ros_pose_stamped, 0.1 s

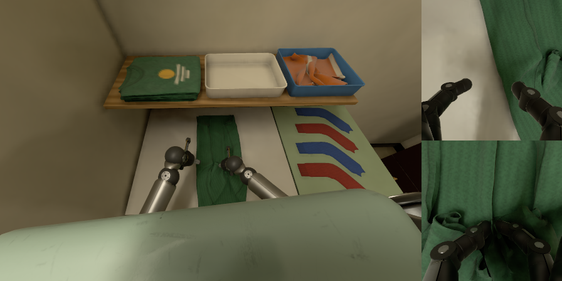R 439 -135 771, 37 2 -93, 5 -100 0, 1, tips 0 -8 145, 23 94 136, 0 10 147, -23 96 134. L 448 66 874, 34 -14 -93, -40 -92 0, 49, tips 0 34 145, 23 -100 131, 0 -33 146, -23 -99 133. Base. Head -6 59. Camera 120 -8 1596, 51 -6 -86, -11 -99 0
right_pose: {position: {x: 0.4387, y: -0.1354, z: 0.7712}, orientation: {x: -0.981, y: -0.026, z: -0.190, w: 0.004}}
right_gripper: {position: 0.0005}
right_thumb: {thumb_x: 0.0000, thumb_y: -0.0080, thumb_z: 0.1449}
right_index: {index_x: 0.0230, index_y: 0.0943, index_z: 0.1363}
right_middle: {middle_x: 0.0000, middle_y: 0.0102, middle_z: 0.1466}
right_ring: {ring_x: -0.0230, ring_y: 0.0964, ring_z: 0.1343}
left_pose: {position: {x: 0.4479, y: 0.0660, z: 0.8735}, orientation: {x: 0.962, y: -0.201, z: 0.183, w: 0.037}}
left_gripper: {position: 0.0494}
left_thumb: {thumb_x: 0.0000, thumb_y: 0.0344, thumb_z: 0.1446}
left_index: {index_x: 0.0230, index_y: -0.1004, index_z: 0.1312}
left_middle: {middle_x: 0.0000, middle_y: -0.0327, middle_z: 0.1463}
left_ring: {ring_x: -0.0230, ring_y: -0.0986, ring_z: 0.1327}
base: {forward: 0.0000, left: 0.0000, turn_left: 0.000}
head: {pan: -0.110, tilt: 1.026}

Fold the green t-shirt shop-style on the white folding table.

right_pose: {position: {x: 0.4385, y: -0.1356, z: 0.7724}, orientation: {x: -0.981, y: -0.025, z: -0.190, w: 0.004}}
right_gripper: {position: 0.0000}
right_thumb: {thumb_x: 0.0000, thumb_y: 0.0233, thumb_z: 0.1227}
right_index: {index_x: 0.0230, index_y: 0.0893, index_z: 0.1392}
right_middle: {middle_x: 0.0000, middle_y: -0.0367, middle_z: 0.1093}
right_ring: {ring_x: -0.0230, ring_y: 0.0894, ring_z: 0.1393}
left_gripper: {position: 0.0496}
left_thumb: {thumb_x: 0.0000, thumb_y: 0.0341, thumb_z: 0.1447}
left_index: {index_x: 0.0230, index_y: -0.1033, index_z: 0.1284}
left_middle: {middle_x: 0.0000, middle_y: -0.0325, middle_z: 0.1463}
left_ring: {ring_x: -0.0230, ring_y: -0.1028, ring_z: 0.1286}
base: {forward: 0.0002, left: 0.0000, turn_left: 0.000}
